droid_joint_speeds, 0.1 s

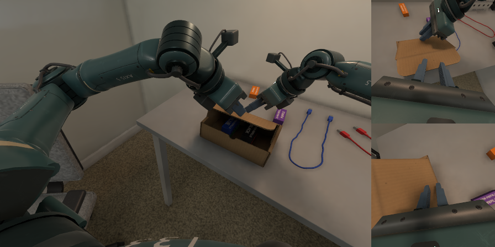R joints 95 14 -94 67 -71 56 -23, 593 49 103, 19 54 -82, 95 -32 0, 16. L joints 81 46 -62 129 -113 80 45, 450 83 183, 57 -39 -72, -57 -82 0, 30. Torso joints 257. Base. Camera 104 38 414, 67 34 -65, 46 -89 0

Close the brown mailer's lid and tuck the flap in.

[0.00, 0.00, 0.00, 0.00, 0.00, 0.00, 0.00, 0.85, 0.01, -0.14, -0.14, 0.44, -0.68, 0.47, 0.98, 0.73, 0.000, 0.000, 0.000, 0.00]
